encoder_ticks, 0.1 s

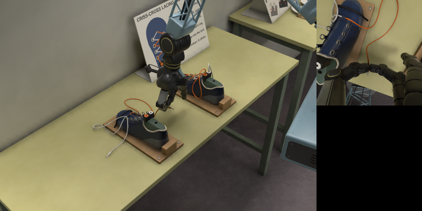R joints 15 54 6 110 2 13 72, 672 -79 89, 8 8 -99, 8 -99 -8, 0, tips 0 -12 158, 30 96 176, 0 8 160, -30 99 175. Torso joints 694. Base. Camera 60 969 1087, 41 -66 -63, -86 -52 -2
2218,2662,2120,3297,2070,2197,2871,0,0,-12,158,30,96,176,0,8,160,-30,99,175,694,0,0,2048

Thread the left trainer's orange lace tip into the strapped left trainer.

2301,2690,2214,3207,2005,2282,2729,0,0,5,146,30,94,177,0,-18,141,-30,95,177,694,0,0,2048
